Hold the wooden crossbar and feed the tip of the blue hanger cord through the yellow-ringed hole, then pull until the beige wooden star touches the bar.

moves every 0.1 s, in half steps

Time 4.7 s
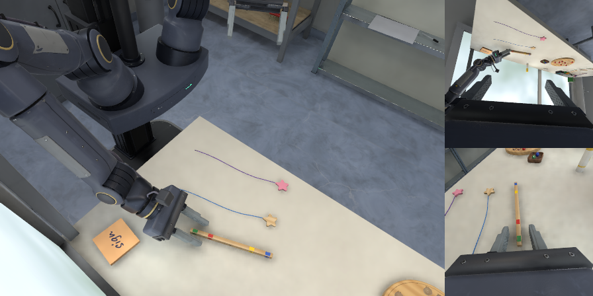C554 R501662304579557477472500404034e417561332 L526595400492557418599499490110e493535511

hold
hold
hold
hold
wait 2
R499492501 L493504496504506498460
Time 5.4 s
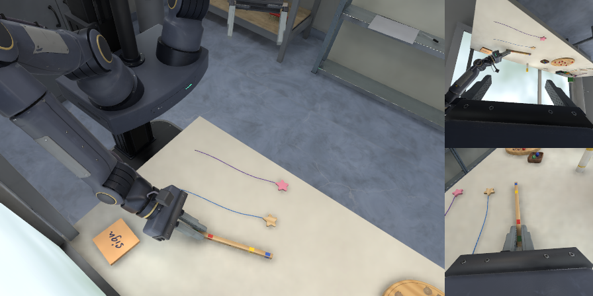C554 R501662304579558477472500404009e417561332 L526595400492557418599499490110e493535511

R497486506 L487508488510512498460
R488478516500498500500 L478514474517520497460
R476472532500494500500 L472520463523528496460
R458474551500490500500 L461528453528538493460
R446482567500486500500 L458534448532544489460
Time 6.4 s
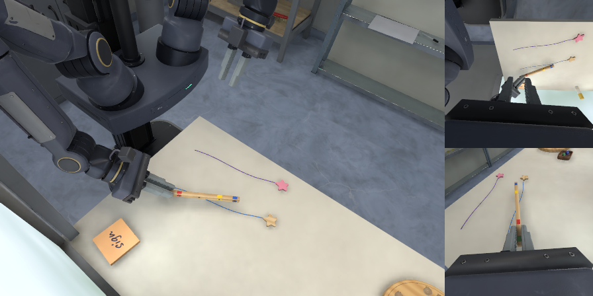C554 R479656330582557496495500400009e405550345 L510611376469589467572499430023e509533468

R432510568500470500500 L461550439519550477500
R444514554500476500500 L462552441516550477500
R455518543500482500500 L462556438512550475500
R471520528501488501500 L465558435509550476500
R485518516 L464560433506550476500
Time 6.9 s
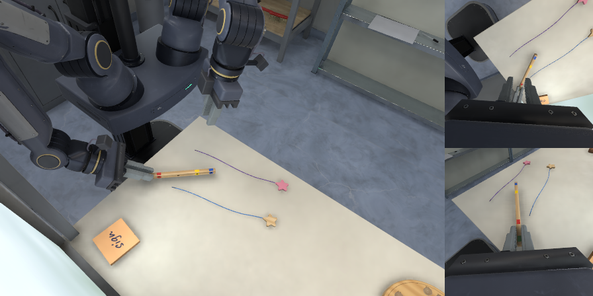C554 R466660342581557511514500401009e401551345 L500624361479597491537500407023e505543438

R493514507500498500500 L462564432505552477500
R497508503e491510492 L464564433502550480500
Re493506496 L466568433499550483500
L468570438498546487500
L473566450497538492500
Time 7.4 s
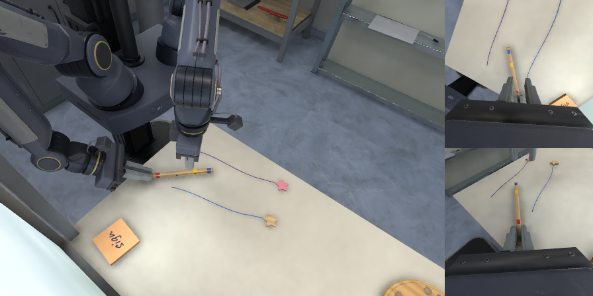C554 R464662343581557512515500401009e400552343 L490644341497600501486501401023e496561415

L477564460497530494500
L486556474497518494500
L492546488497510497500
L497530497
L500520503
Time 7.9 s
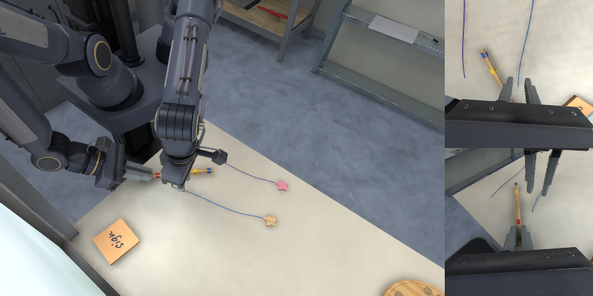C554 R464662343581557512515500401009e400552344 L487658334500600500470500405023e492571407

L501508501
hold
hold
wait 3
L499496504
hold
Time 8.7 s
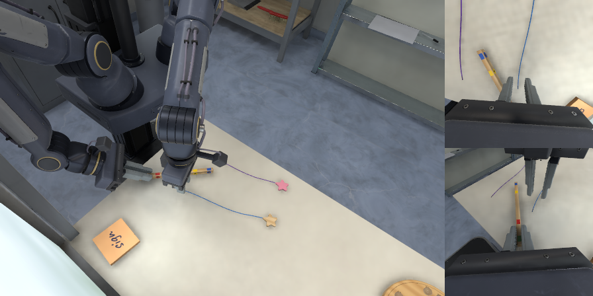C554 R464662343581557512515500401009e400552344 L487659334500600500470500405023e493571407

hold
hold
L500504503
L499512504
L499520504
L499524501
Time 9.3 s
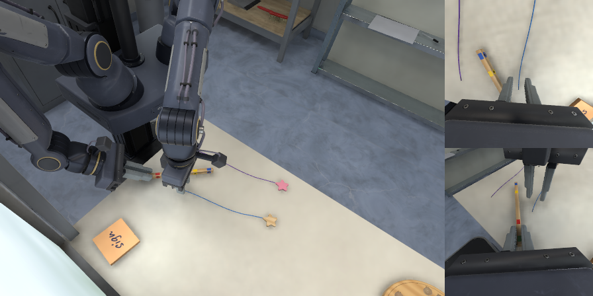C554 R464662343581557512515500401009e400552344 L486661334500600500470500405023e492572407

L499522501
L499516501
L500510503500500500500
L500504503
hold
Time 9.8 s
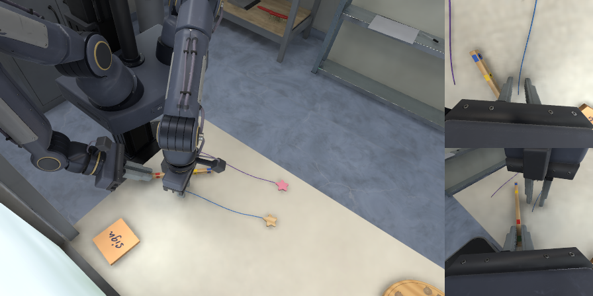C554 R464662343581557512515500401009e400552344 L486666334500600500470500405023e492574406

L499500501
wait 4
L500500503
L500502503500500500483
hold
hold
hold
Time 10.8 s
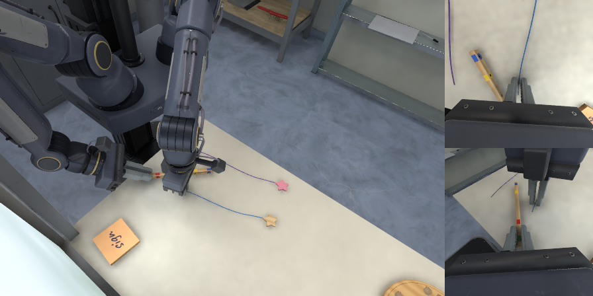C554 R464662343581557512515500401009e400552343 L486666334500600500470500405002e492574405

hold
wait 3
L500498503500502500500
L503492503500506500500
L506488503500514500500
L507486501500522500500
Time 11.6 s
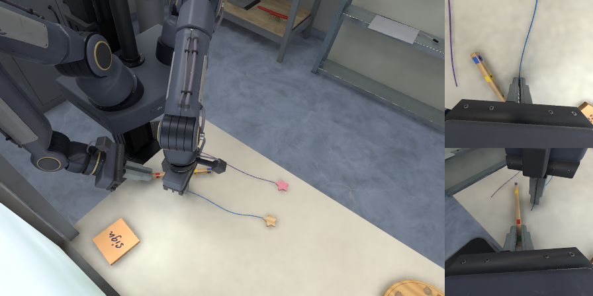C554 R464662343581557512515500401009e400552344 L487665334500600500465500406002e493574406

L509488503500530500500
L511490502500536500500
L513494504500538500500
L511496502500538500500
L510498504500538500500
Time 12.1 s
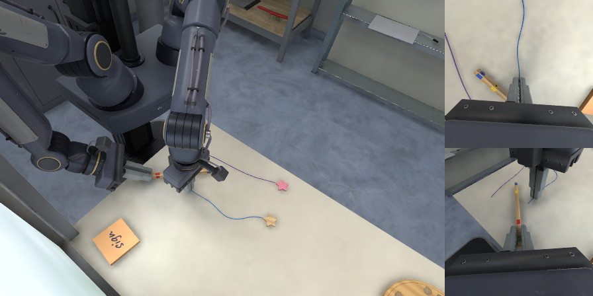C554 R464662343581557512515500401009e400552344 L490663334500600500437500422002e496574406

L510498504500538500500
L512498505500538500500
L509498505500538500500
L507500507500538500500
L507500507500536500500
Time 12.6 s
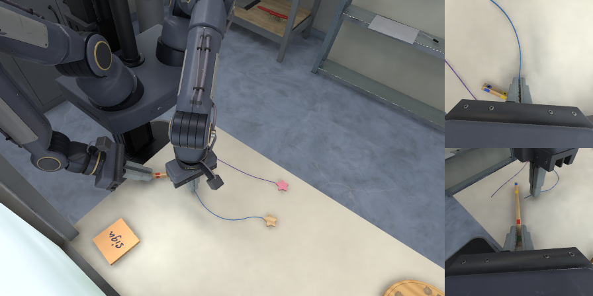C554 R464662343581557512515500401009e400552344 L493663335500600501414500449002e500574407

L507500507499536501500
L507500507500538500500
L507500507500536500500
L506500508500534500500
L506500508500526500500
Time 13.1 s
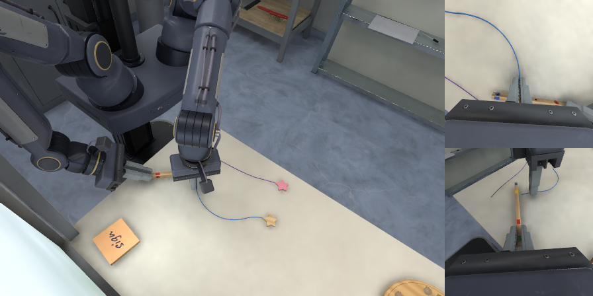C554 R464662343581557512515500401009e400552344 L494663336500600501402500480002e503574408

L503500506500516500500
L500500503499508499500
hold
L500498503
hold
hold
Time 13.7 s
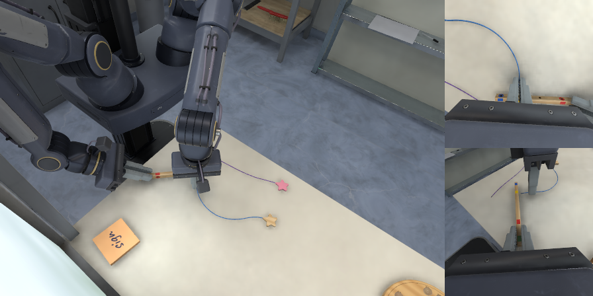C554 R464662343581557512515500401009e400552344 L495664337500600500401500487002e504574408

hold
L499498504
hold
L499498507
L499498510
L499498510
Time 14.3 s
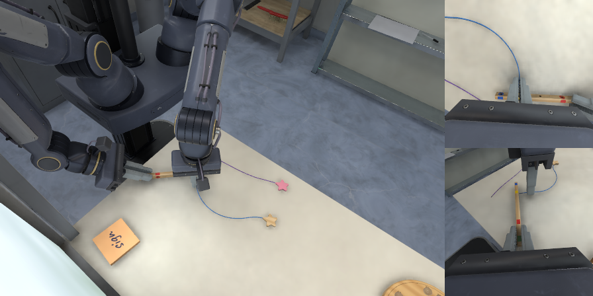C554 R464662343581557512515500401009e400552344 L495664338500600500401500487002e504573409

L499498510
L498500511
L498500511
L499498513
L499498516
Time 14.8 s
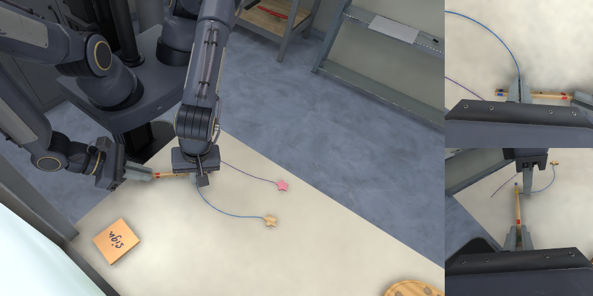C554 R464662343581557512515500401009e400552344 L494664341500600500401501487002e505571410

L498500517
L496500516
L498498514
L498498511
L499500507
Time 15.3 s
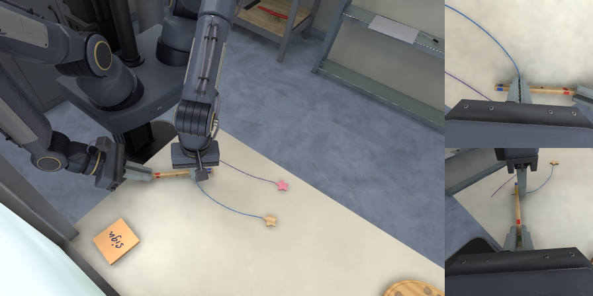C554 R464662343581557512515500401009e400552343 L494664344500600500401501487002e505568412

hold
hold
L500498503
hold
L500498503500500500514
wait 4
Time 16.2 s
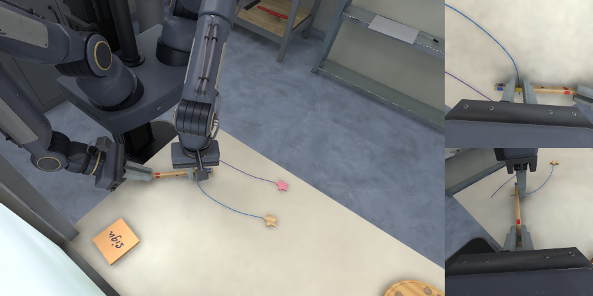C554 R464662343581557512515500401009e400552343 L494664344500600500401500487016e505568412

hold
hold
L499492501
L499486501
L499480507
L498480514
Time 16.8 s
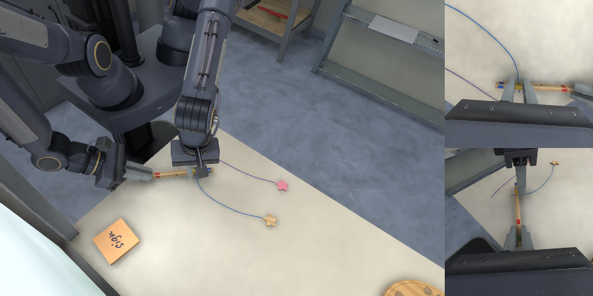C554 R464662343581557513515500401009e400552343 L494661345500600500401500487016e505567413

L495484526
L496492534499498501500
L496500537499496501500
L496506534
L495514523501498501500
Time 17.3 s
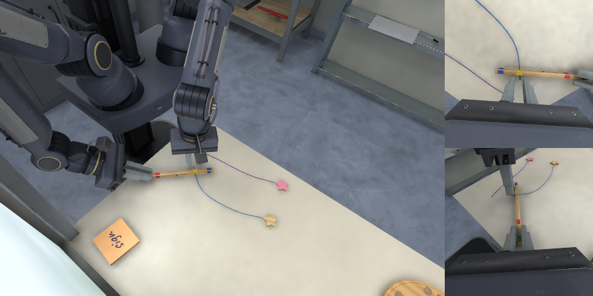C554 R464662343581557512515500401009e400553343 L493661352500600500401500486016e507561418

L498518511500498500500
L500518503
L501512499
L501506496
L500504497
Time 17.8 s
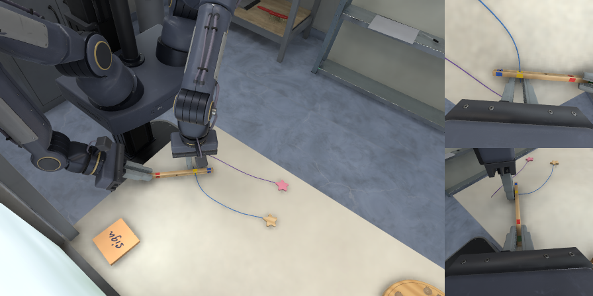C554 R464662343581557512515500401009e400552343 L493665352500600500401500485016e507563417

hold
hold
hold
L500498503500500500484
hold
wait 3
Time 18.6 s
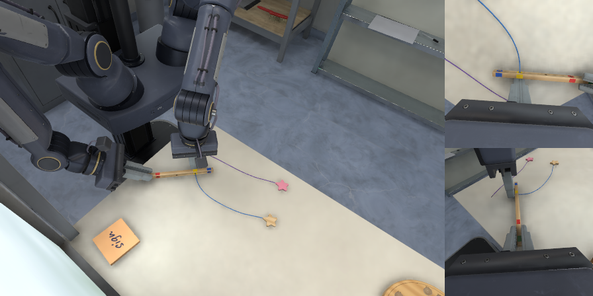C554 R464662343581557512515500401009e400552343 L493665352500600500401500485000e506563416

hold
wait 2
L499498504e510504501
L497498509e509500503
R503500500 L498498517500496500500e503492508
R504500498 L495496526500490500500e498484511
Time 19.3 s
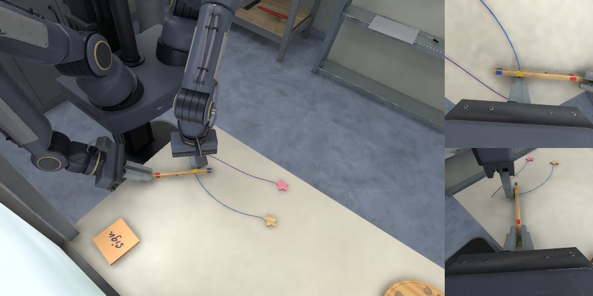C554 R464662343581557513515500401009e400552343 L492665353500600500401500484000e508563417

R510498495 L494496533500478500500
R518498492 L489496536500464500500
R525498491 L481496535500452500500
R528498488 L471496531500446500500
R529498486 L467496527500446500500
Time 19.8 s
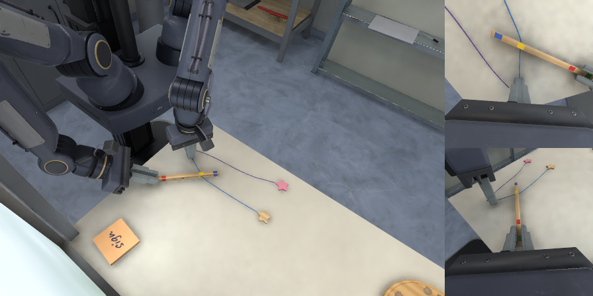C554 R469662341581557513515500401009e402553342 L488664362500600500413500451000e503556421

R529498486 L464496524500452500500
R529498489 L467498524500466500500
R529498489 L471498528500482500500
R529498486 L477498531500492500500
R528498488 L481500532
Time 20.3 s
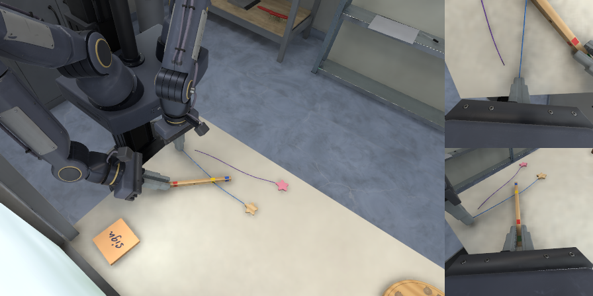C554 R477662337581557513515500401009e405555339 L480664368500600500429500429000e496551423

R531498488 L481502535
R531498488 L481500535
R528498488 L481500535
R524500489 L481502532
R517500494 L484500526
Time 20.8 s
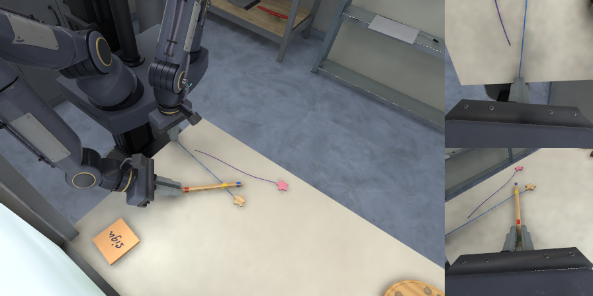C554 R485662333581557513515500401009e409557337 L475665377500600500429500429000e493548427

R508500497 L487500520
R503500500 L488500516
L488500513
L490498510
L493498507
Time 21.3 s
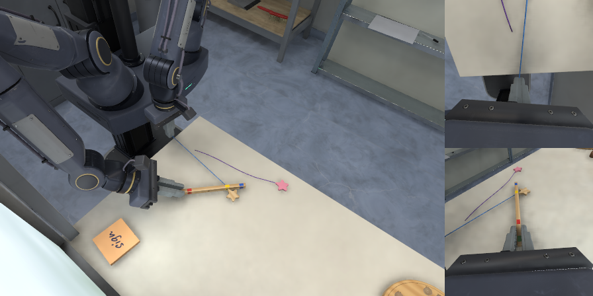C554 R486662332581557513515500401009e409557337 L473665380500600500429500430000e491546428

hold
L499498504
hold
hold
hold
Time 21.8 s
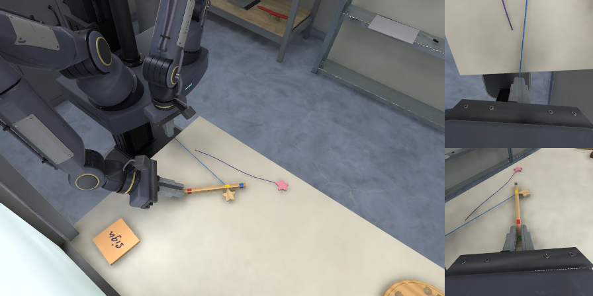C554 R486662332581557513515500401009e409557337 L472665381500600500429500429000e491546428

L499500501500500500522
hold
hold
L500498503
hold
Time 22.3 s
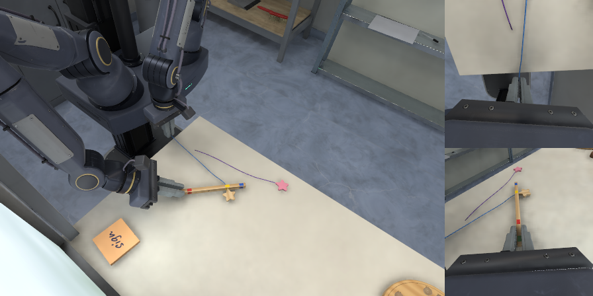C554 R486662332581557513515500401009e409557337 L472665381500600500429500429011e491546428

hold
hold
hold
L500496503
L500490503
L500480503
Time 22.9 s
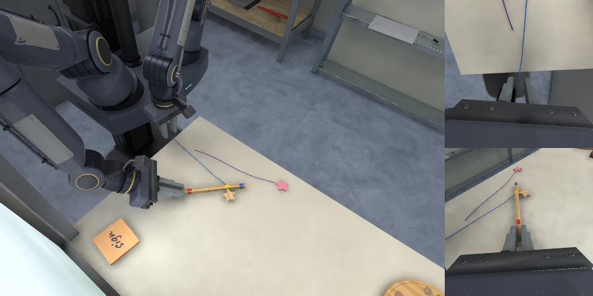C554 R486662332581557513515500401009e409557337 L472663381500600500429500429022e491546429

R500502500 L503468503
L509456503
L517446502
R500502500500500500523 L527440503
L531440504
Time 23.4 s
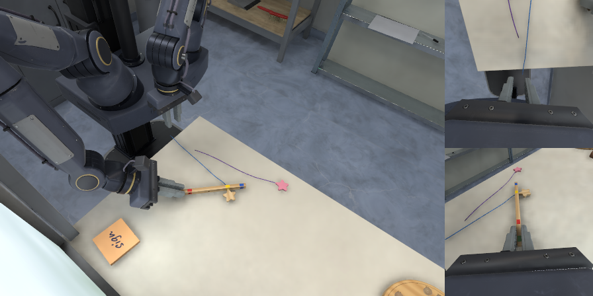C554 R486662332581557513515500401009e409557336 L476650381500600500429500429022e494541437

L527450503
L519462504
L510478504
L504490504
R497494503
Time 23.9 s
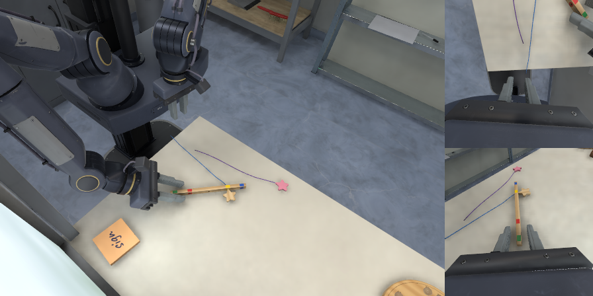C554 R486663332581557513515500401032e409557336 L480643381500600500429500429022e497538442

R496488502
R496480502
R494470503
R492460506
R489452512
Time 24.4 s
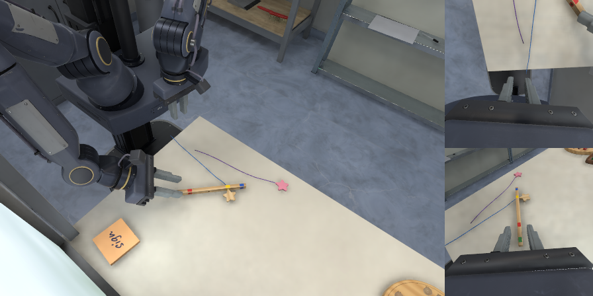C554 R485657332581557513515500401032e409552341 L480643381500600500429500429022e497538442

R489446520
R491442524
R492450523
R494460519
R496478513
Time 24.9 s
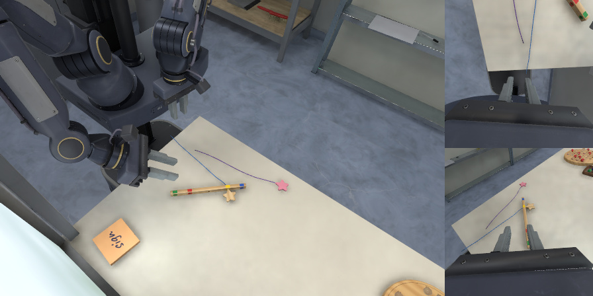C554 R483643337581557513515500401032e406542355 L480643381500600500429500429022e497538442

R499490507
hold
L500498503
hold
hold
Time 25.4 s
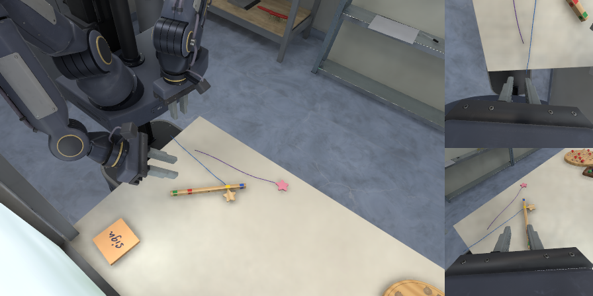C554 R483643337581557513515500401032e406541356 L480643381500600500429500429022e497538442

hold
hold
hold
hold
hold
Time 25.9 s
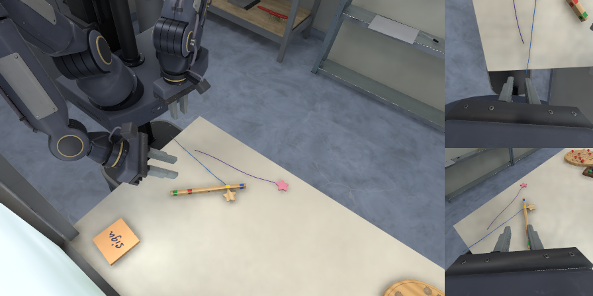C554 R483643337581557513515500401032e406541356 L480643381500600500429500429022e497538442

done
